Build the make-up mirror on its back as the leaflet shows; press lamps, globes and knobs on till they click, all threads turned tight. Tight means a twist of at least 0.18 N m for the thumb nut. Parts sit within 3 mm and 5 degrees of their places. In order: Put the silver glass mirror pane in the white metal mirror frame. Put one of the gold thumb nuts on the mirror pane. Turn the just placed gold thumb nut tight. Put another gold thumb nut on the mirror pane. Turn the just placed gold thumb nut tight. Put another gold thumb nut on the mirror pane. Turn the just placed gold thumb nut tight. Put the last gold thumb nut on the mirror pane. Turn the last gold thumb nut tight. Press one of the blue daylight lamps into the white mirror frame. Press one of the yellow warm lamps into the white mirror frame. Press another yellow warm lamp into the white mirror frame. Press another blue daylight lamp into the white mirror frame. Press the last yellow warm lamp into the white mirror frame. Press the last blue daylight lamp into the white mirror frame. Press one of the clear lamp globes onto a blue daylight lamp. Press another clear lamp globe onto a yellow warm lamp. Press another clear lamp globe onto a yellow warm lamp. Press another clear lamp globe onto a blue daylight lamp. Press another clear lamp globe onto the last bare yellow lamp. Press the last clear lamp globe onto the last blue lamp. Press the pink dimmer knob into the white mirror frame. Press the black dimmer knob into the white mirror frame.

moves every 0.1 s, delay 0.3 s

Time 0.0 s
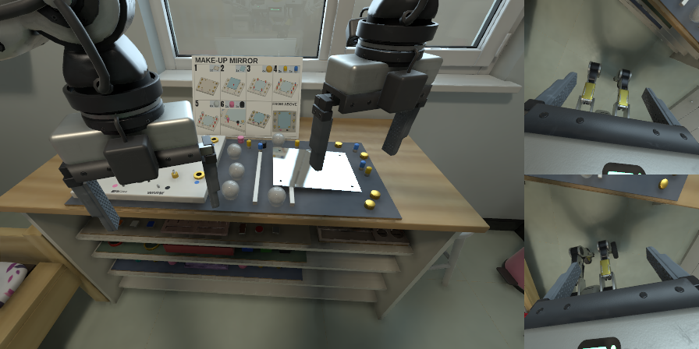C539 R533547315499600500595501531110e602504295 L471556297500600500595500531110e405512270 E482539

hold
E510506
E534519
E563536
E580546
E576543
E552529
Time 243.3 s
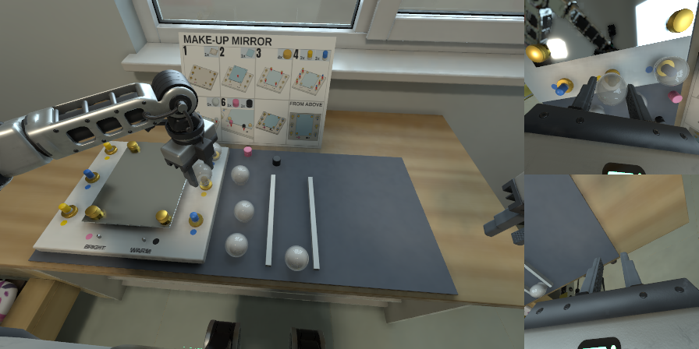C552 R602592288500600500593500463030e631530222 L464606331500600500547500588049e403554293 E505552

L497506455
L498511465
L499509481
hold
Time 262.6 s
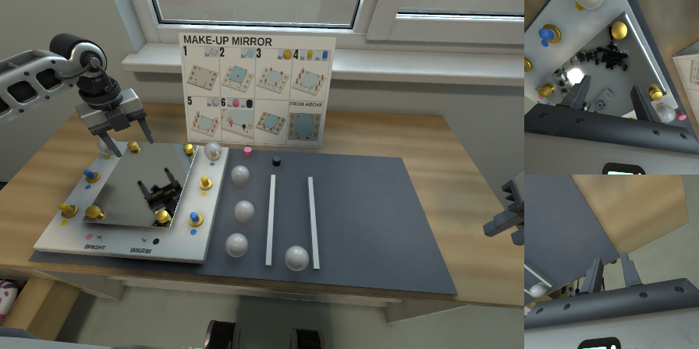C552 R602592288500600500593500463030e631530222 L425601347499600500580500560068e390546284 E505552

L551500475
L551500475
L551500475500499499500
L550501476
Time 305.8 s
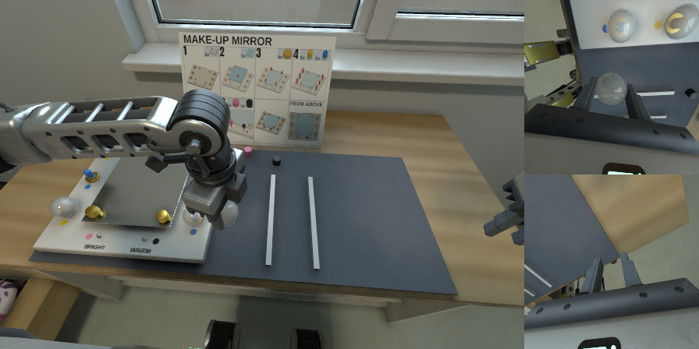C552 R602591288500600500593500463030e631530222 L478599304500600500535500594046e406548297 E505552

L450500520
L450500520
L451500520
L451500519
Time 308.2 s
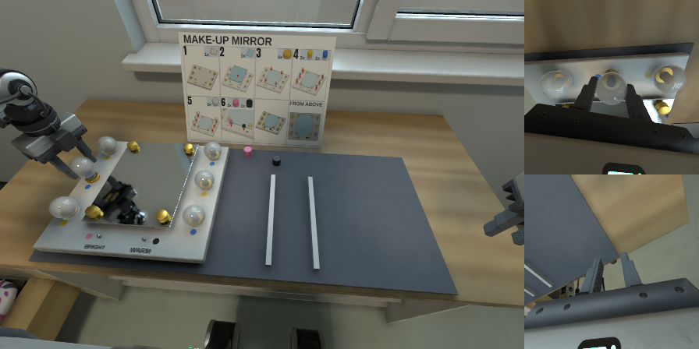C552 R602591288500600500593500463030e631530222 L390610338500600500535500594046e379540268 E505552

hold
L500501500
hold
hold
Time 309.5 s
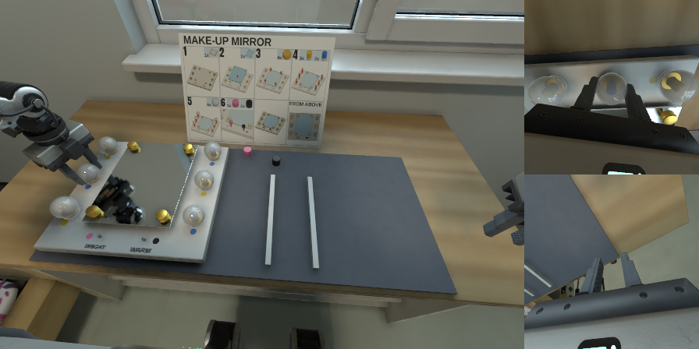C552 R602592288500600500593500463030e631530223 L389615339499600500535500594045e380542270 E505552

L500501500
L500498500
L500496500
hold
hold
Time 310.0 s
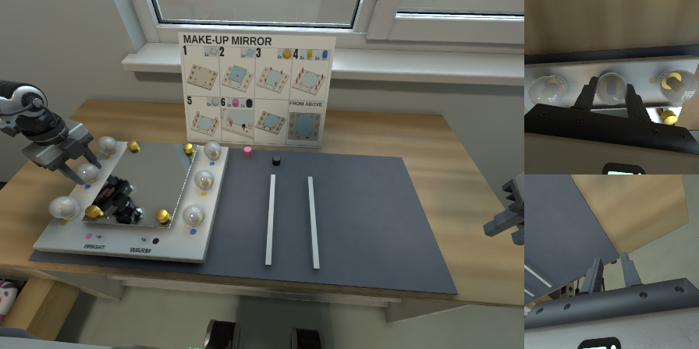C552 R602591288500600500593500463030e631530222 L390615338499600500535500594045e380541269 E505552

L500496500500500499517
hold
hold
hold
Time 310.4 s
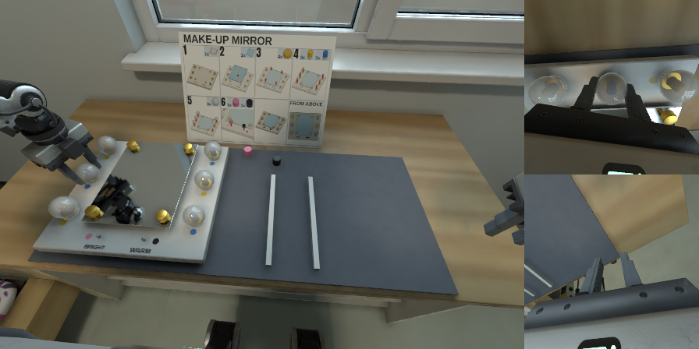C552 R602591288500600500593500463030e631530222 L390615338499600500535500594046e380541269 E505552

L500493500
L500479500
L507472502500503500500
L518475505500508500500
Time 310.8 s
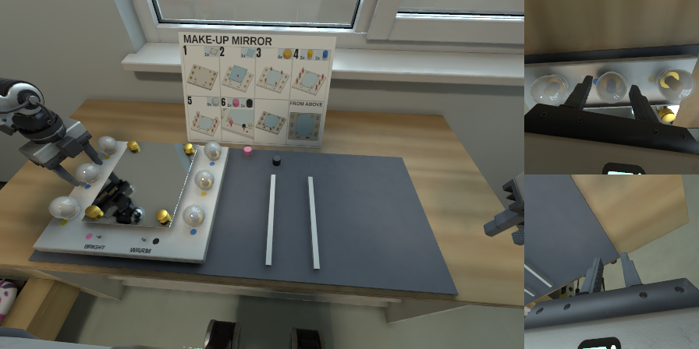C552 R602591288500600500593500463030e631530222 L390613338500600500535500594062e380540269 E505552

L531482508500513500482
L543488512500516500500
L550493514500518500500
L552497515500519500500
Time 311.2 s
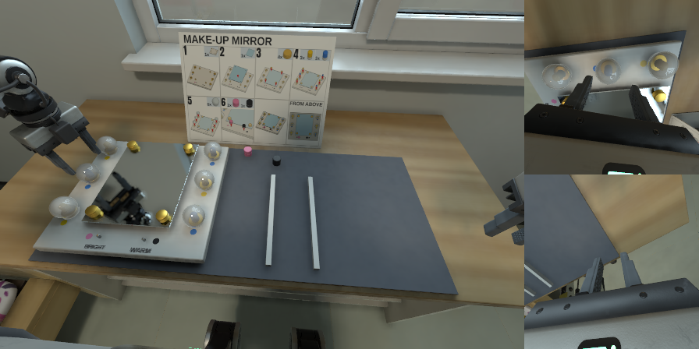C552 R602591288500600500593500463030e631530222 L397602340500600500545500589057e380538271 E505552

L552499515500520500500
L552500515500519500500
L553500514500519500500
L553500514500519500500
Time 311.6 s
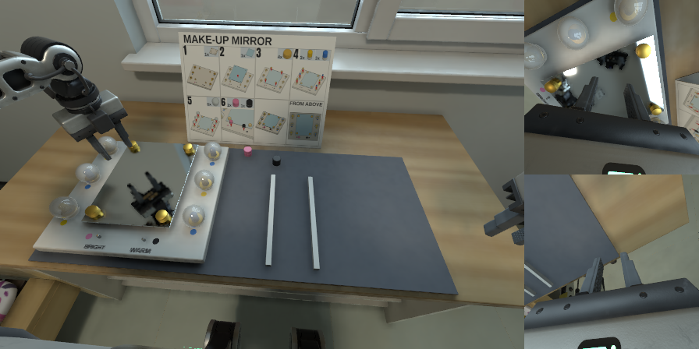C552 R602591288500600500593500463030e631530222 L416600346500600500565500576044e385540279 E505552

L552500514500519500500
L552500515500519499500
L552500515500519499500
L552500514500519500500
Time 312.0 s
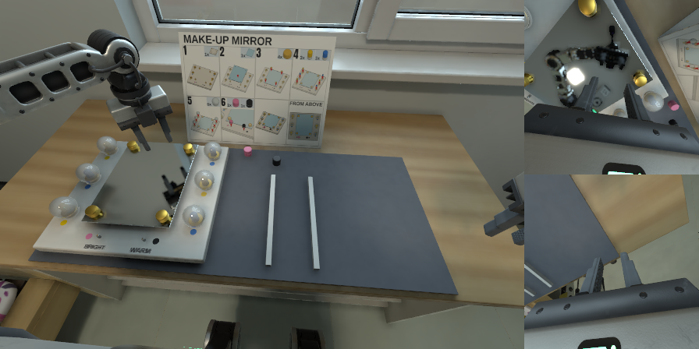C552 R602591288500600500593500463030e631530222 L439600352500600500584500554044e397542291 E505552

L552500514501519500500
L552502514501519500500
L552504515500519500500
L552506515500519500500
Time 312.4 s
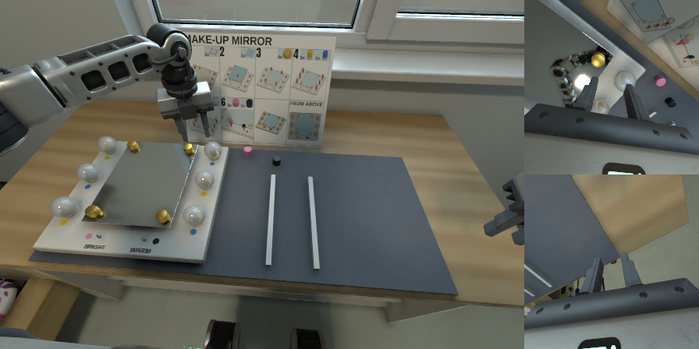C552 R602591288500600500593500463030e631530222 L461600358500600499596500528044e413543302 E505552

L544510512501517499500
L530516508501512499500
L516516505501507500500
L507509502
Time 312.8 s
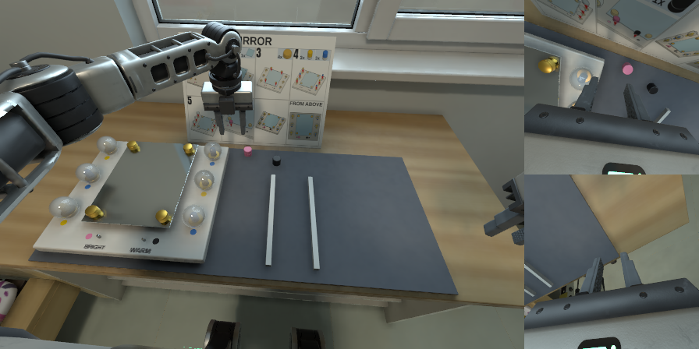C552 R602591288500600500593500463030e631530222 L483602365500600499600500500044e435543309 E505552

L502502501500501500500
hold
hold
hold
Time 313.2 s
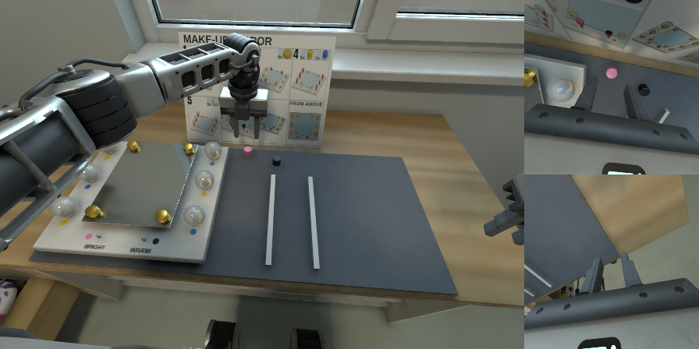C552 R602591288500600500593500463030e631530222 L490607367500600500600500490044e446545310 E505552

L500512501
L500524501
L500531500
L499529500
L500521500
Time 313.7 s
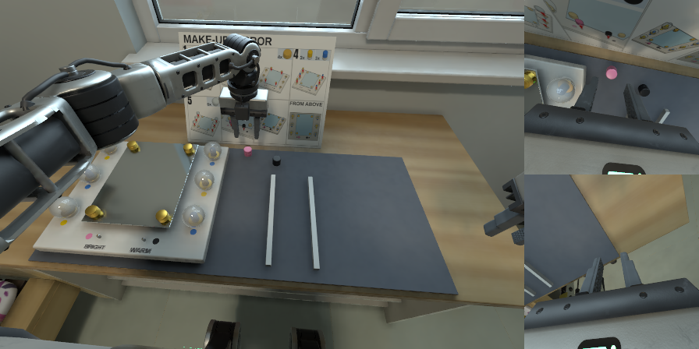C552 R602591288500600500593500463030e631530222 L490611367500600500600500490044e448547309 E505552

L500513500
L501509500
L500508500
L500505500
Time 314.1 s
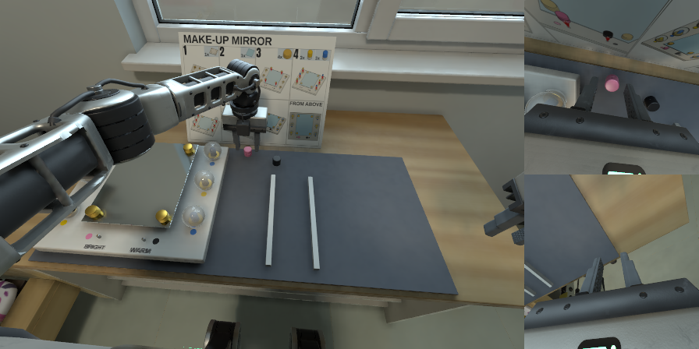C552 R602591288500600500593500463030e631530222 L490621367500600500600500490044e452551308 E505552

hold
hold
hold
L500500500500500500460
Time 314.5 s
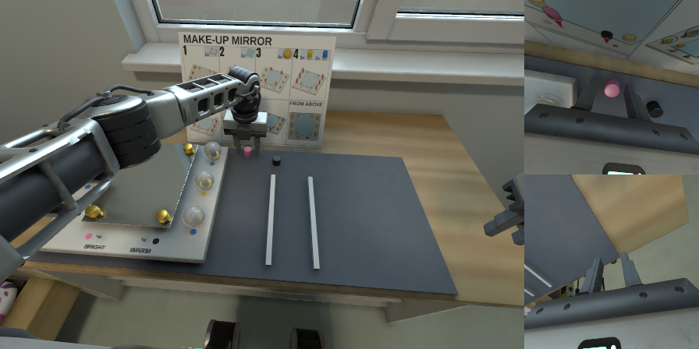C552 R602591288500600500593500463030e631530222 L490624367500600500600500490044e453552307 E505552

L500500500500500500460
L500500500500500500468
hold
hold
hold
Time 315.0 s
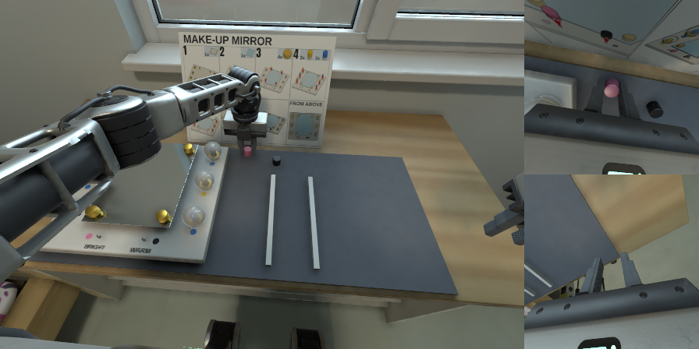C552 R602591288500600500593500463030e631530222 L490624367500600500600500490023e453552307 E505552

L500485500
L500469500
L499456501
L498454499
L490462491
L480475482
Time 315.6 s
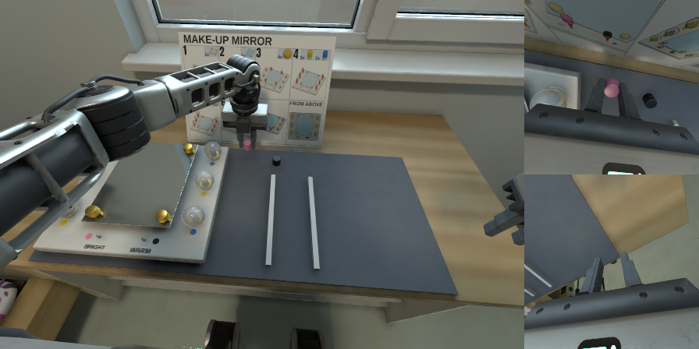C552 R602591288500600500593500463030e631530222 L490615367500600500600500490023e450549308 E505552

L469486473500501500500
L462492467
L458497463499501500500
L457499463499502500500
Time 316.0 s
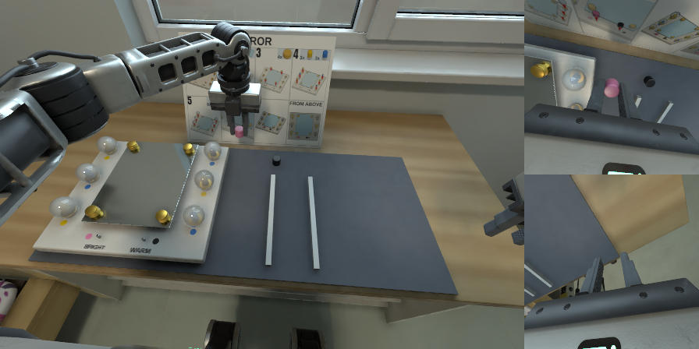C552 R602591288500600500593500463030e631530222 L482600360500600501599500489023e431542309 E505552

L458500463
L458501463499501500500
L458501463499501500500
L458501463499502500500
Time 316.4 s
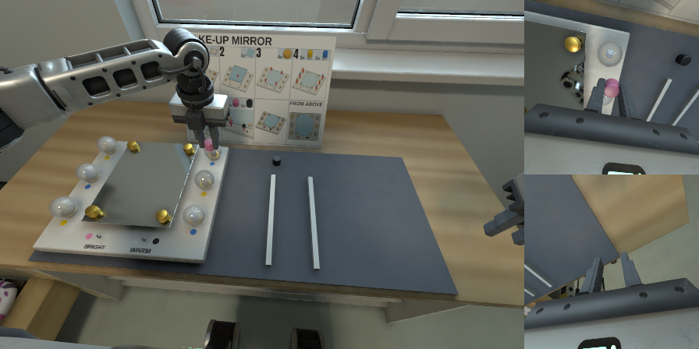C552 R602591288500600500593500463030e631530222 L466599346500600501599500487023e413542302 E505552

L458501464
L458502463499501500500
L458501463499501500500
L458501463
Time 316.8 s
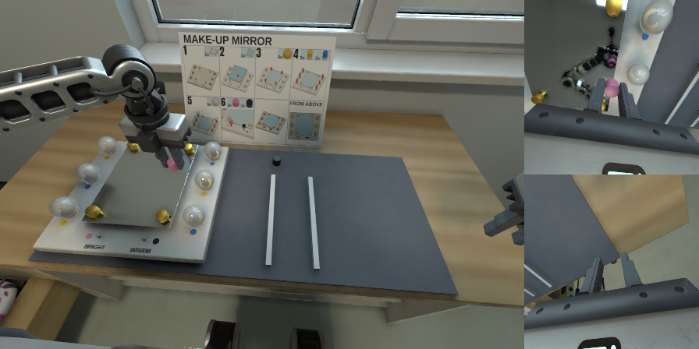C552 R602591288500600500593500463030e631530222 L449599330500600501599500485023e393541288 E505552

L458503464499502500500
L459506464
L460511465500501500500
L463517468500501500500
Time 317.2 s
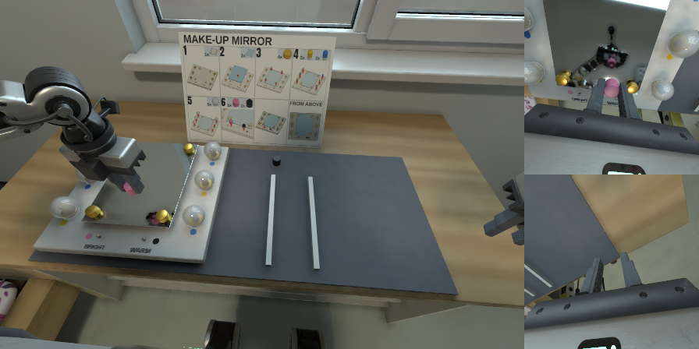C552 R602591288500600500593500463030e631530222 L430599314500600501599500484023e379537268 E505552

L474524477
L486526487
L494517496
L498506499
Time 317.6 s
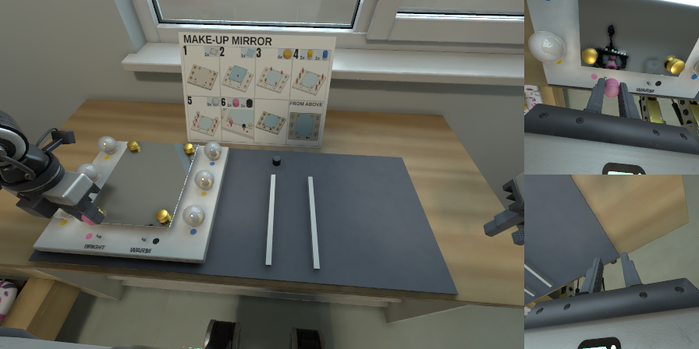C552 R602591288500600500593500463030e631530223 L413607299501600500598500482023e372529245 E505552

hold
hold
L501506501
L502512501
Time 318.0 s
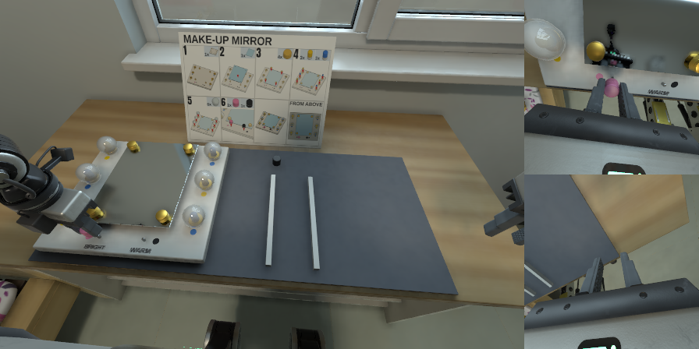C552 R602591288500600500593500463030e631530222 L412611298500600500598500482023e372529244 E505552

L501513501
L500509500
L500504500
L500502500
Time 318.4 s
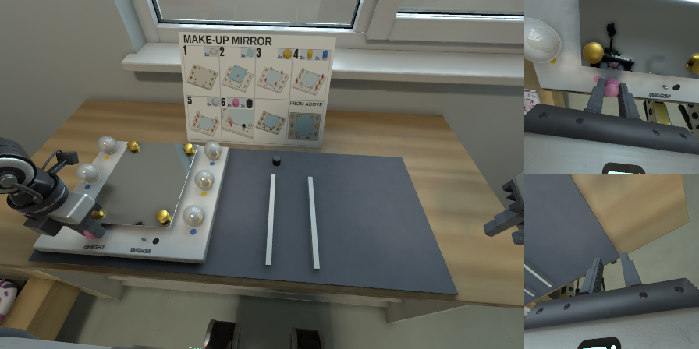C552 R602591288500600500593500463030e631530222 L412615298500600500598500482023e372531246 E505552

hold
hold
L500504500
L500507500
L500508500
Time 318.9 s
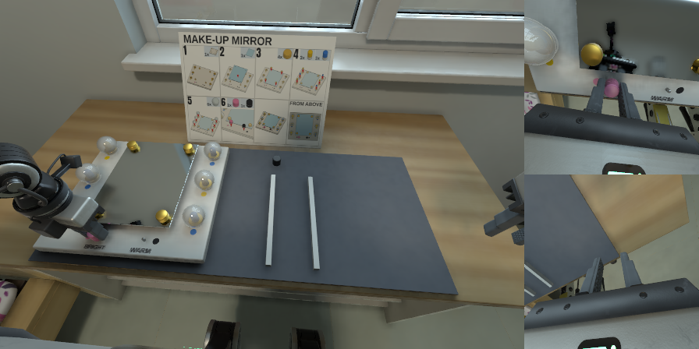C552 R602591288500600500593500463030e631530222 L412616298500600500598500482023e372531247 E505552

L500509500
hold
hold
hold
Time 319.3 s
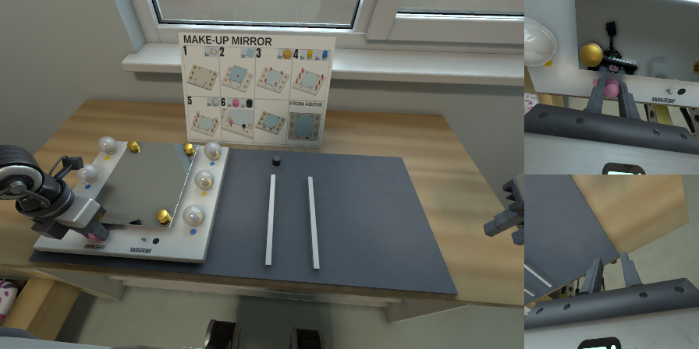C552 R602592288500600500593500463030e631530223 L412618299500600500598500482023e372531248 E505552

L500504500
L500500500
L500498500
L500496500
hold
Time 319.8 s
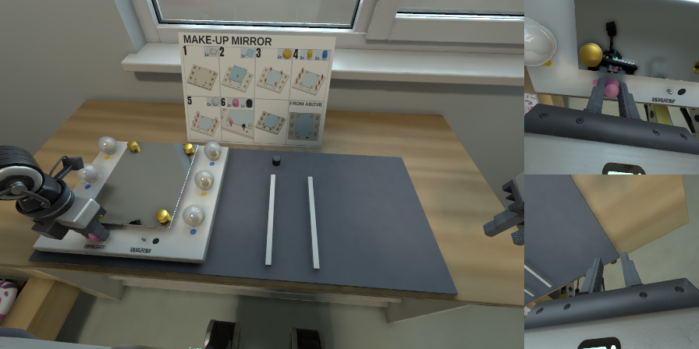C552 R602591288500600500593500463030e631530222 L412617298500600500598500482023e372531247 E505552

hold
L500496501500500500511
hold
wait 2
L500494499
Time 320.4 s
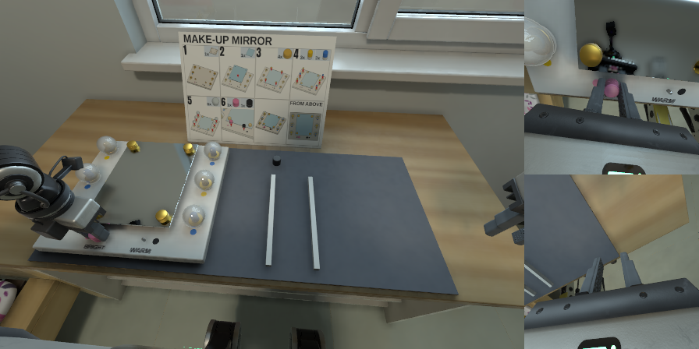C552 R602591288500600500593500463030e631530222 L412617298500600501598500482034e372531247 E505552

L500482499
L506474503
L517474510
L529479517499499500510
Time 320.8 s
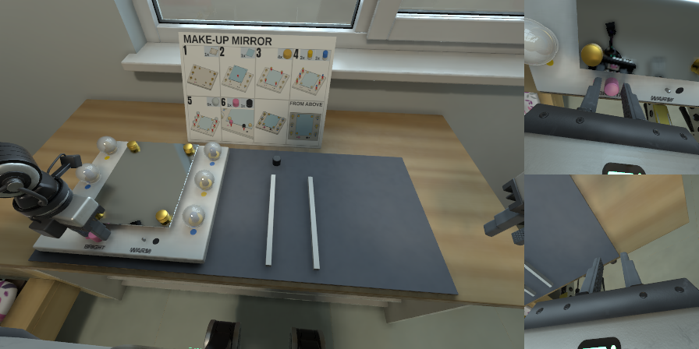C552 R602591288500600500593500463030e631530222 L412616298500600500598500482034e372531246 E505552

L538486523
L543492526500499500500e514515548
L545496527
L545497528500499500500
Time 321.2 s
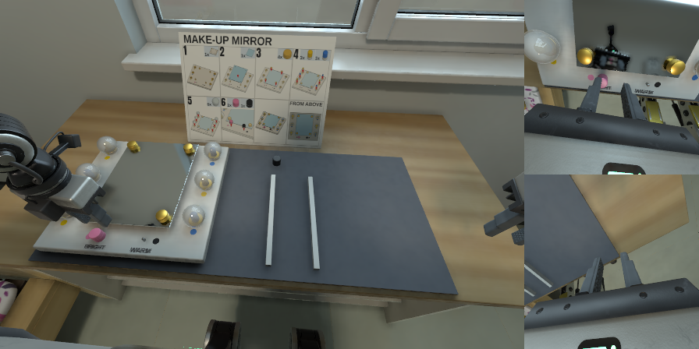C552 R602591288500600500593500463030e631530222 L419605302500600500598500483036e373532250 E505552

L546499527500499500500
L545500527501499500500
L545500527501499500500
L545500527500499500500
